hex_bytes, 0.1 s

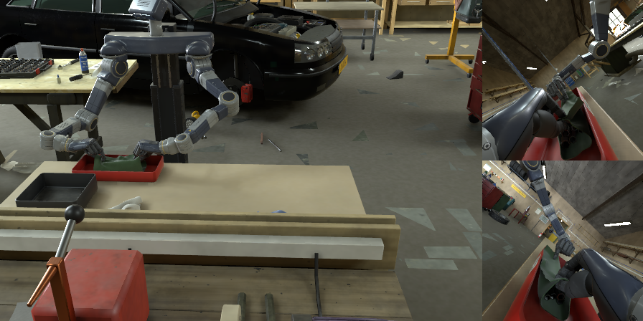R -619 865 1878, 64 77 -7, 77 -64 -4, 0, tips 14 41 125, 22 53 126, 5 51 127, -10 43 56, -22 42 51. L -464 868 1873, -64 77 5, 76 64 -10, 0, tips 11 -41 124, 17 -53 126, 7 -45 63, -10 -43 56, -22 -42 51. Base. Camera 1744, 0 43 90, 100 1 0

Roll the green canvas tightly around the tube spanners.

7F480A7F4800800800FFF8008008008008008008008008008008008008008008007F37F87EA8007F97F5FFF800800800800800800800800800800800800800800800800800800
